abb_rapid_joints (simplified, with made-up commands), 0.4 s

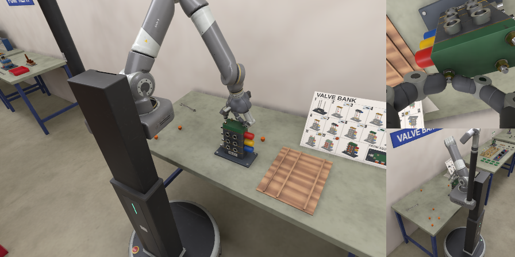R joints 13 34 -47 133 66 37 168, 340 -338 214, 21 -9 -97, 48 88 3, 6, tips 0 -17 158, 30 104 172, 0 12 161, -30 102 172. Torso joints 938. Base. Camera -505 -676 860, 65 49 -59, 53 -84 -12
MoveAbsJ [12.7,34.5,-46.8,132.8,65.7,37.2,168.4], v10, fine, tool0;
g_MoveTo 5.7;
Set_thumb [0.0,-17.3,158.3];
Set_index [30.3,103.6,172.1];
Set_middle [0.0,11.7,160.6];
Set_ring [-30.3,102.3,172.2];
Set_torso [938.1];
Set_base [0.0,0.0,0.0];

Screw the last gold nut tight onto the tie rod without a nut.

MoveAbsJ [7.5,37.0,-51.8,133.2,68.3,39.5,171.6], v60, fine, tool0;
g_MoveTo 0.0;
Set_thumb [0.0,-12.7,155.3];
Set_index [30.3,97.2,174.9];
Set_middle [0.0,4.4,156.3];
Set_ring [-30.3,95.9,175.7];
